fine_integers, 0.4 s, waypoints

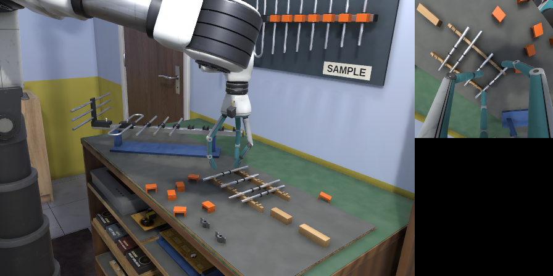R 525 -249 81, 0 0 -100, -16 99 0, 66, tips 0 -7 200, 48 28 200, -48 28 200. Base. Camera -85 -903 453, 59 75 -32, 79 -61 2
52468,-24915,8080,2517,-31268,35,6595,0,-671,19981,4834,2774,19980,-4823,2782,19968,0,0,0

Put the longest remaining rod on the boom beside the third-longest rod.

51937,-34418,5308,-439,-31396,55,6623,0,-665,19983,4877,2838,19984,-4848,2808,19968,0,-7,-2
